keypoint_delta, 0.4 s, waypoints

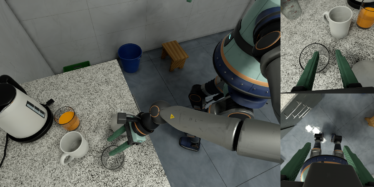R 202 278 647, 0 100 0, 40 0 91, 80. L -92 556 152, -68 70 -21, -24 6 97, 40. Camera 658, 1 83 56, 100 -1 0

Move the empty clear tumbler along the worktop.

R500500500 L493521499
